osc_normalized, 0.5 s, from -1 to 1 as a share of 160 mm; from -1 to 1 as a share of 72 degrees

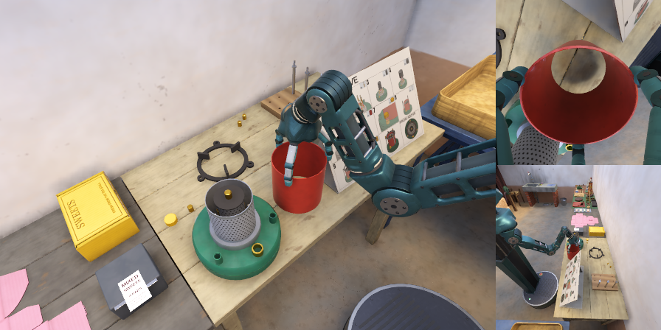R 491 210 170, 0 -1 -100, -100 -7 0, 133, tips 0 -75 153, 66 38 153, -64 37 153. Base. Camera 88 550 707, 62 -30 -72, -52 -85 -9

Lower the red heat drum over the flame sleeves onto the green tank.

[0.343, 0.304, 0.650, 0.003, -0.001, 0.024, -0.60, 0.000, 0.000, 0.000, 0.000, 0.000, 0.000, 0.000, 0.000, 0.000, 0.000, 0.000, 0.000]
